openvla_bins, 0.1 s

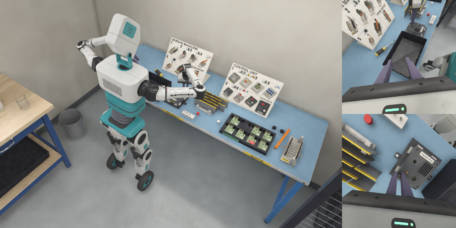R 114 -174 2113, -4 67 74, -99 -13 7, 13. L -271 -423 2060, 54 56 62, 0 74 -67, 48. Base. Camera 1505, 4 -67 -74

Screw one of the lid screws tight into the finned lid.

128 128 128 128 128 128 0 128 128 128 128 128 128 95 128 128 128
